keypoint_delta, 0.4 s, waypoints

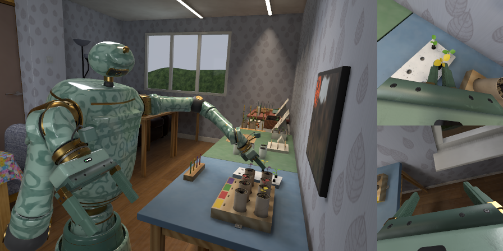R -132 259 411, 66 70 -26, -37 1 -93, 110. L 386 413 1096, 71 71 0, -1 0 -100, 11. Base. Camera 502, 1 20 98, 100 -5 0

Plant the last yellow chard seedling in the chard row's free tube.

R500500500500500499500500499 L470425444500501508499501499 B500499500
